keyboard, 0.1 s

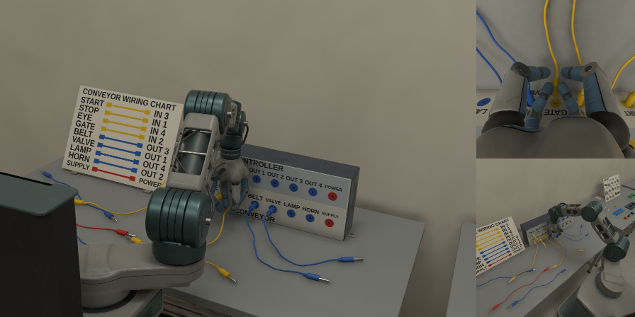R 7 763 1472, 1 100 0, -36 0 93, 26, tips 0 -26 158, 26 0 157, 0 19 160, -19 0 160. Base. Camera 1625, 2 38 92, 100 -5 0

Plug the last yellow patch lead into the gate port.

> d1 w2 x14
